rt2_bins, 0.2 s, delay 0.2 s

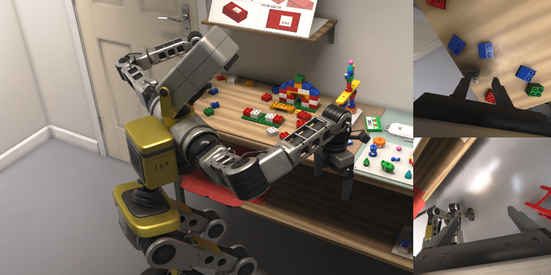R 292 -447 159, 0 0 -100, 0 -100 0, 110. L 318 449 54, 0 0 -100, -15 -99 0, 46. Base. Camera -455 -1324 1074, 34 76 -55, 89 -45 -8

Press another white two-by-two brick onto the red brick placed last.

0 128 128 128 128 128 128 0 127 129 128 128 128 128 149 128 128 128
